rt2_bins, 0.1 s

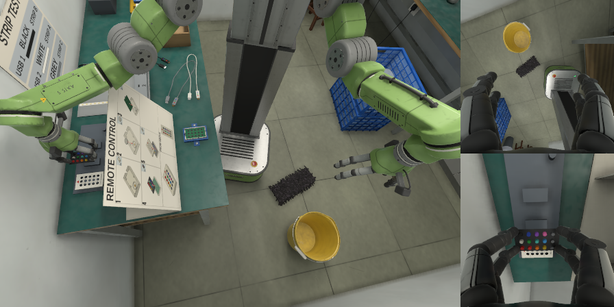R 458 -571 873, 0 0 -100, -29 96 0, 61, tips 18 -38 146, 18 39 147, -18 39 146, -18 -40 147. L 432 342 1016, 0 0 -100, 0 -100 0, 126, tips 18 74 147, 18 -74 147, -18 -74 147, -18 74 147. Base. Camera 679 -68 1584, -40 2 -92, -13 99 8

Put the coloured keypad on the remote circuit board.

0 133 133 145 128 127 128 163 128 128 128 128 128 128 128 128 128 128 128 128 128 128 128 128 128 128 0 128 128 128 128 128 128 128 128 128 128 128 128 128 128 128
